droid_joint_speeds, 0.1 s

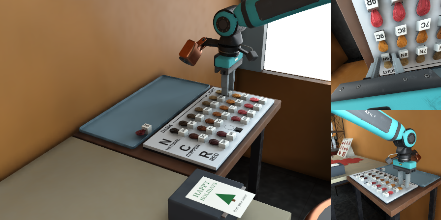R joints 26 -2 117 0 65 -6, 551 -235 37, 0 1 -100, 34 94 1, 33. Base. Camera 477 972 589, 20 -86 -46, -98 -21 -3

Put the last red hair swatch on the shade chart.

[-0.18, -0.02, -0.14, 0.00, 0.16, -0.26, 0.70, 0.000, 0.000, 0.00]
